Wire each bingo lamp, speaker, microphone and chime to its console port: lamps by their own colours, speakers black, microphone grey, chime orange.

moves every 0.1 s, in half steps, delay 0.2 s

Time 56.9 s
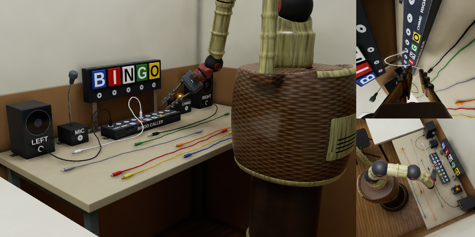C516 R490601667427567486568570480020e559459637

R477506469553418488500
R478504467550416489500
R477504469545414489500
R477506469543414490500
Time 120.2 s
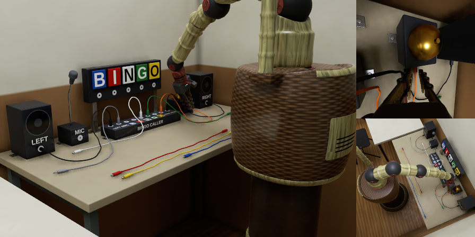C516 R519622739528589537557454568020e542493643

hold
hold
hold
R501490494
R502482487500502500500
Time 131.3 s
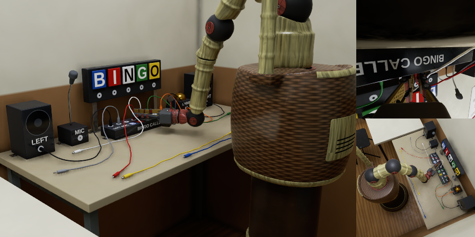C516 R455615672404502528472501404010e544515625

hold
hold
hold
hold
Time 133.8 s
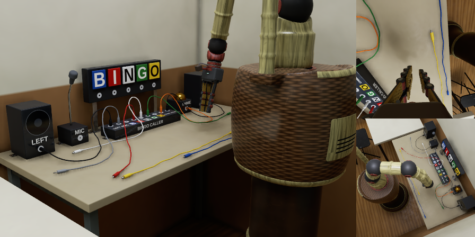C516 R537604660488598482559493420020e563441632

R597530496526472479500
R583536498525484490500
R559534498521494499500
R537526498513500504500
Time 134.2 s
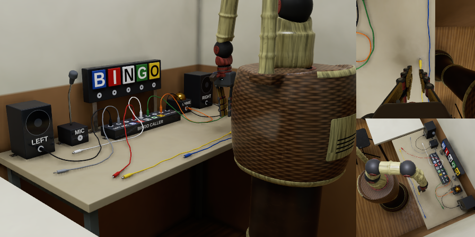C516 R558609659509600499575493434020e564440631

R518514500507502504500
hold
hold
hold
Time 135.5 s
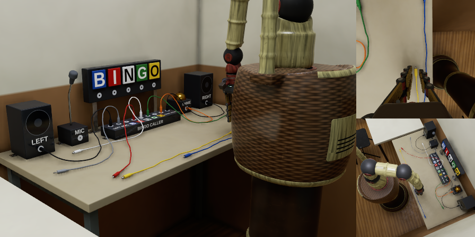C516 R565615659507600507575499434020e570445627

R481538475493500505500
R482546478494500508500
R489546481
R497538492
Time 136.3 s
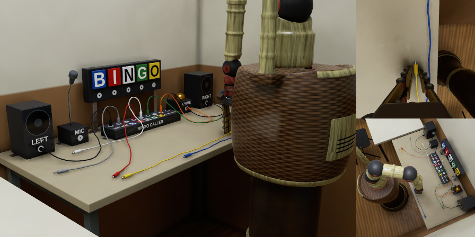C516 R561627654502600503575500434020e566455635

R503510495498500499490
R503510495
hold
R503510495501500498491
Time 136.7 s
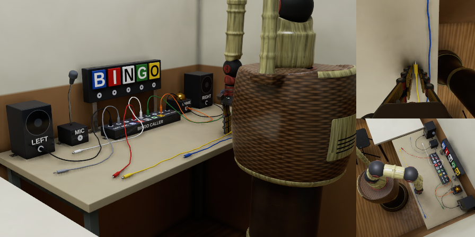C516 R561627654501600502575501434019e566455637

R504510493501500498488
hold
hold
hold
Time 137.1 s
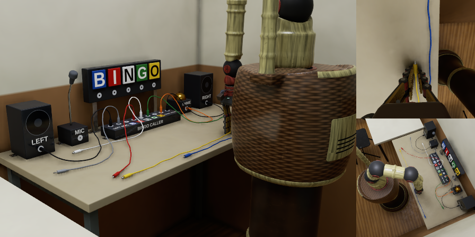C516 R561628655501600503575501434011e566455637

hold
hold
R504508493499498497500
hold
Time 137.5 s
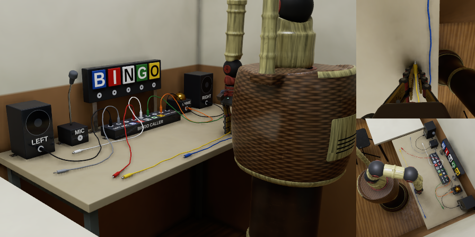C516 R561628655501600503575501433010e566455637

hold
R504500493
R504488493
R496468498495498496500
R488450507493498496500
R480450508490502497500
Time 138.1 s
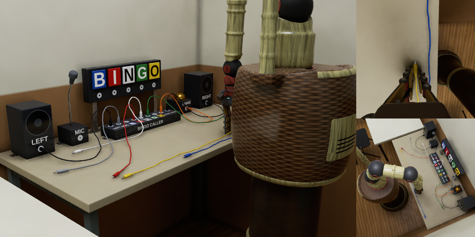C516 R561627654502600502575500434010e566455636

R475462510487506500500e475468541
R472466511486508502500
R462466515483514507500
R448468519480526515500
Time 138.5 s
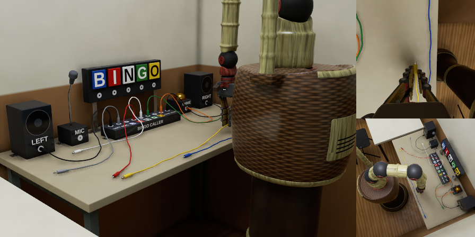C516 R557618656504600496574495433010e562446643

R434468530478536523500
R425470535481548535500
R421472539485560544500
R419470543492568549500
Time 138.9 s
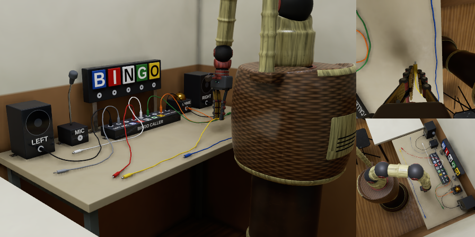C516 R547612661493598483563491423010e562444644

R416468544496570549500
R416468546495568551500
R414468545496566554500
R416472544498562555500
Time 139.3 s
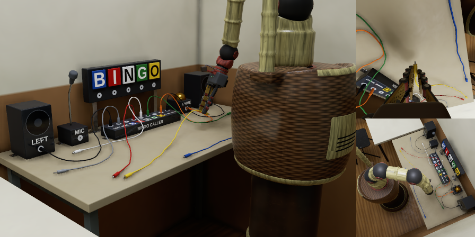C516 R530607669456589487525498403010e570447644

R423478540501558556500
R426486537510552558500
R430498530518548560500
R430510526526542557500
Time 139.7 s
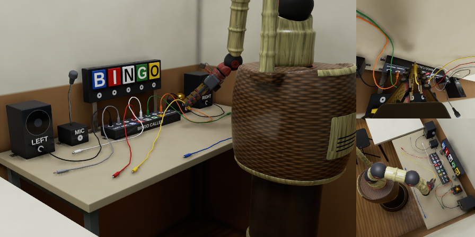C516 R514602678429570507487497401010e572456642

R433520523530540552500
R433524523531534546500
R436522522528526538500
R438518523520516528500
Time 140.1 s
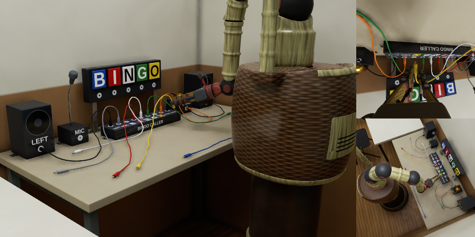C516 R497604686415529543455498411010e563480640

R441512525512510517500
R449508526
R459504525501502503500
R472500517e490520488
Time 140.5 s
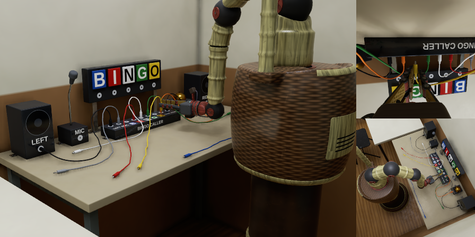C516 R484608692418504557443501418010e550502636

R482500509
hold
R498496499
hold
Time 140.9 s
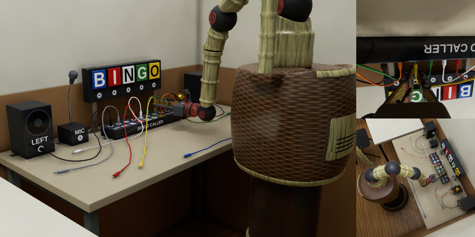C516 R477610696418503558442501418010e548506634

hold
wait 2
R501502498
R501510498
R504514497500498500500
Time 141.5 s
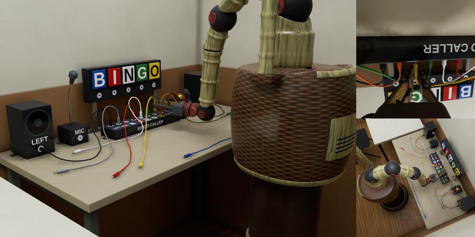C516 R477610696418503558442501418010e547506634

R503514499500496500500
R504514497500490500500
R506516496499486497500
R507520495497486496500
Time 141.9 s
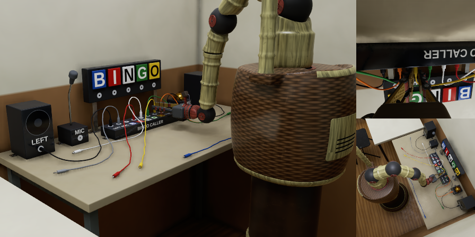C516 R477613696418503557443501417010e548509635

R508520493496488494500
R509516491496492494500
R506514492495494496500
R507514490495496496500
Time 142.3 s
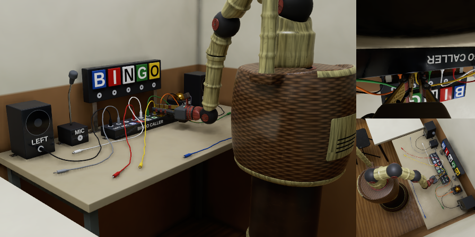C516 R477615697413503549451501413010e551512638

hold
hold
R505508494496498498500
R504502495498498499500
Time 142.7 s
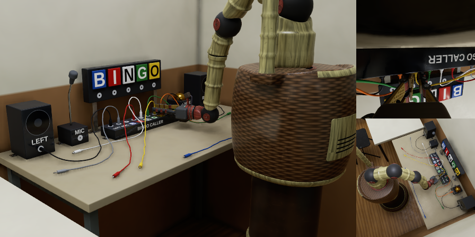C516 R477615697411503546454501411010e552512639

R504498497500498500500
R501494498500500500500
hold
hold
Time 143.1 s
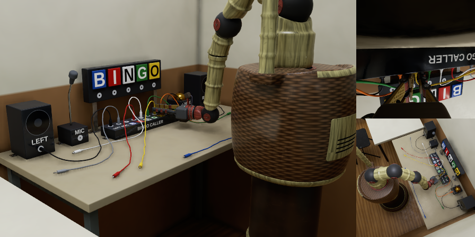C516 R477615697411503545455501411010e553512639

hold
hold
R503492499501500503510
hold
hold
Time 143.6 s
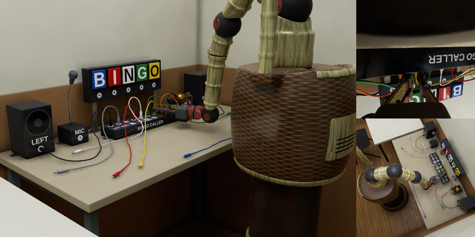C516 R477615697411503545455501411010e553512639

hold
R501496498
hold
hold
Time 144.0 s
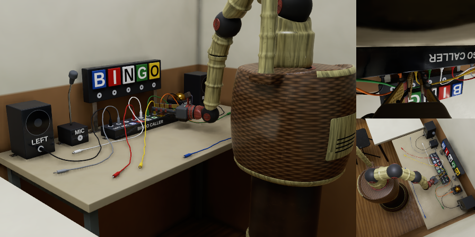C516 R477614697411502545455501411018e553512639

hold
hold
R510496494
R519494489501500498500
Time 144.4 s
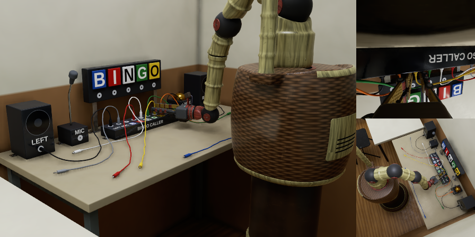C516 R477614697411502545455501411020e553512639

R533492483502500496500
R547486476504498493500
R565478467508494479500
R574466463515490465500
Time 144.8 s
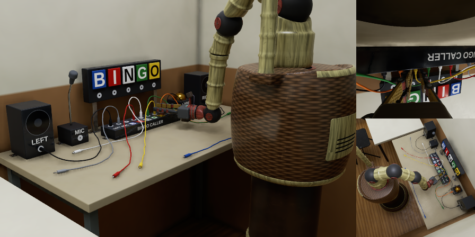C516 R480614695411503545455502411020e555510639

R574454458524482451500
R569450454531472442500
R558454444535460437500
R546464433535450437500
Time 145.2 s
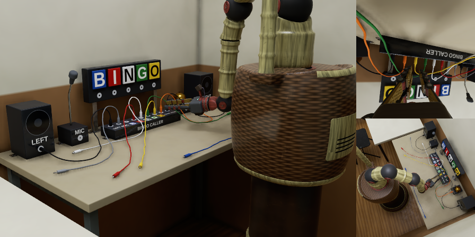C516 R495608688411519541463520409020e564492639

R529480423538442441500
R514492416538434445500
R507500408539428452500
R505500407539424457500
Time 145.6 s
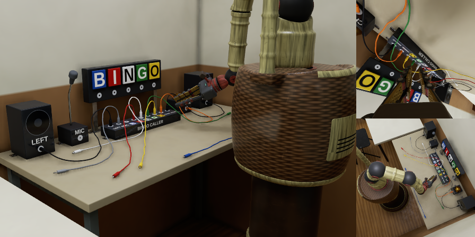C516 R505601675415549521508551414020e571466634

R504502404538420463500
R503502408540416468500
R503502408538412476500
R504502409536408482500
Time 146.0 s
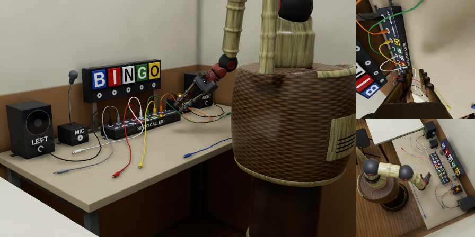C516 R506601656430571497563560450020e567453627

R504500409532406489500
R504500409528404493500
R504500409524402496500
R505502411523400498500
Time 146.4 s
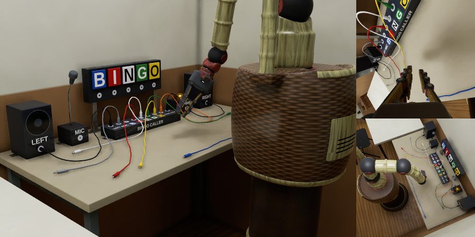C516 R507602637448583478582555514020e560447620

R504502413521400502500
R504500415519400502500
R504500418519400502500
R506500423521400503500
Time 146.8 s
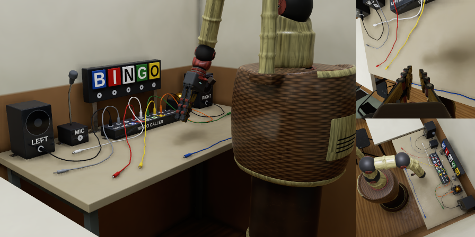C516 R508603619470588464551547572020e552444614

R505500425522402506500
R506502427522404509500
R505512427527412513500
R505524427530422517500
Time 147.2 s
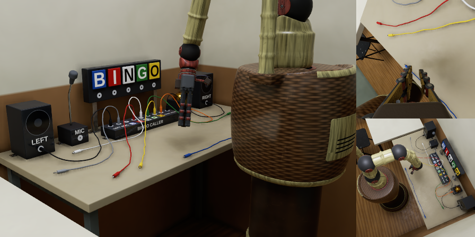C516 R508604603495594465488534593020e542442602

R505532431527438518500
R504534442523454518500
R504530460517472515500
R503522475510486512500
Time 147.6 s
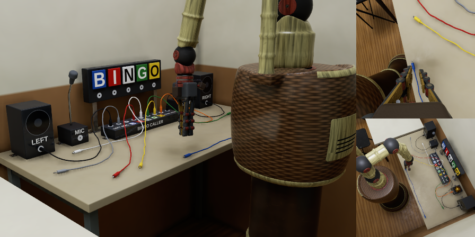C516 R509609588500599484436512575020e539441585

R501510489
R502502496
R500498500499500502500
hold
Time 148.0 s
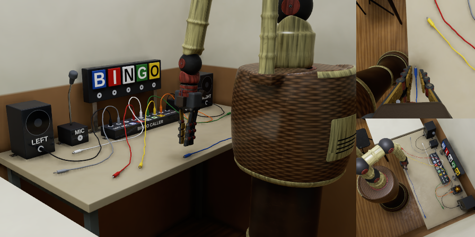C516 R509614581494600492425501566020e541445578

hold
R510506507503500499500
R518520518506502496500
R524536523507502495500
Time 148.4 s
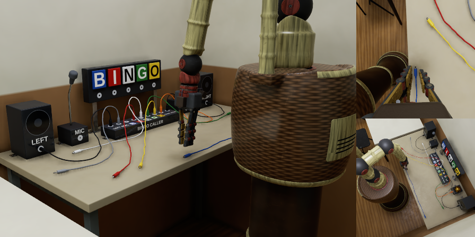C516 R509614581494599492425500566020e542445577

R523544522507502495500
R517544515
R511538505503500499500
R506526501
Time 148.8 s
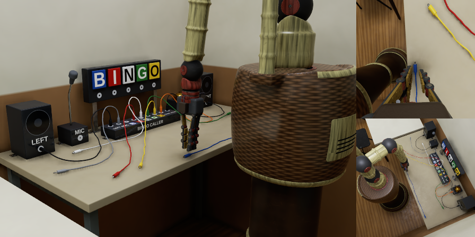C516 R513621586497600496425500567020e535450581

R505516498
R500506500
R500508500500500500480
hold
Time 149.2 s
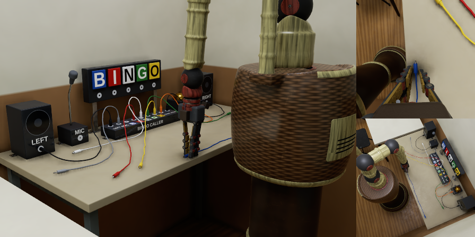C516 R514627586498600497425500567020e533455582

hold
hold
hold
hold
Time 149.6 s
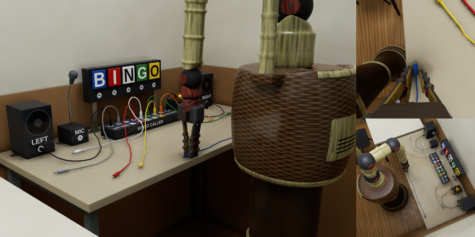C516 R514627586499600498425501567020e530455583

hold
hold
hold
hold
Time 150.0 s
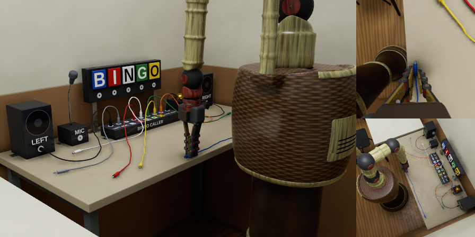C516 R514628586499600497426501567011e531455582

hold
hold
R496496505
R496484505
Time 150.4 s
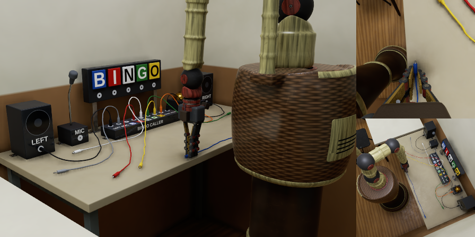C516 R514628586499600497426502567010e531455583

R495464506498500499500
R493448510496502494500
R489452514499498488500
R485466517500494487500
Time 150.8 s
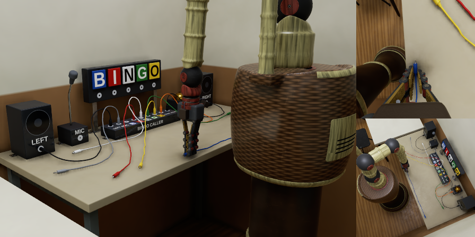C516 R513625587498600497426501567010e532453583

R483476516501494485500
R485476517500494487500
R483476521502488483500
R471472537510476480500
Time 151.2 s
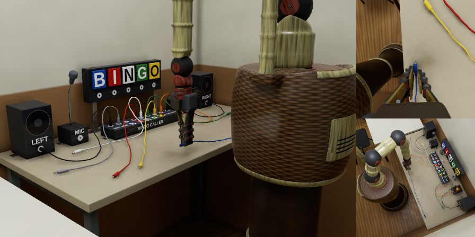C516 R509617591507600496424508565010e515444589

R457472552519464476500
R444474564530452479500
R438474568538442485500
R432474571545434495500
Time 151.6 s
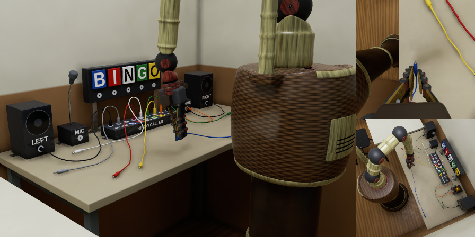C516 R503612598520598504417515553010e510442588

R428470574547430503500
R427468576549430504500
R426468575551432505500
R427470573554436508500
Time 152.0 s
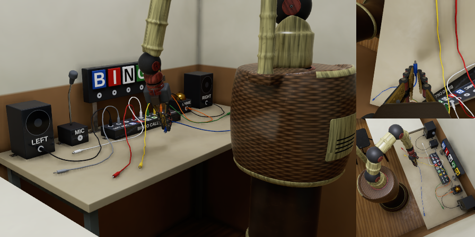C516 R489608613517590540402511516010e510445578

R428474570555442511500
R435480566558448517500
R442490565557452524500
R450504562556456532500
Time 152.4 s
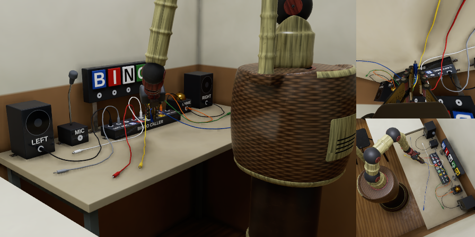C516 R473602628488570571404509475010e513454574

R451514563553460537500
R457524561547466536500
R460526563539472534500
R464522560527480527500
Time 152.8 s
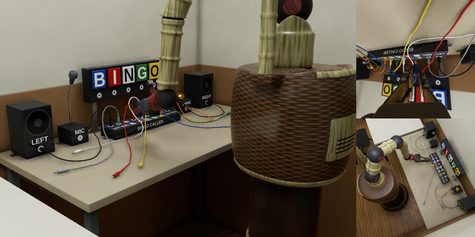C516 R461603642454533582414506450010e513477580

R465516559518488518500
R467508550511494510500
R471506541
R479502530500500500500
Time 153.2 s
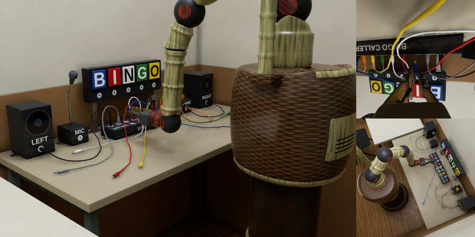C516 R452608655438505579421502438010e514501592

R488500521
R497498512e511510501
hold
hold
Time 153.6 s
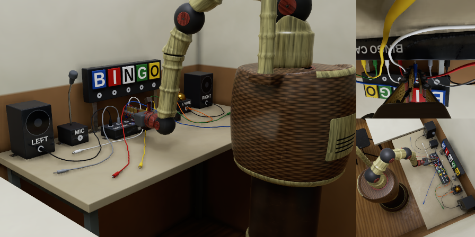C516 R446609662438503578422501438010e514506596

R503496499
hold
hold
hold
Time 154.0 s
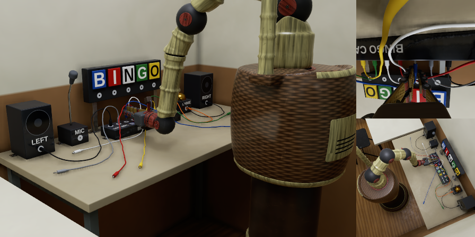C516 R446609662438503578422501438010e516506596

hold
R503502499
R503510499
R504514497
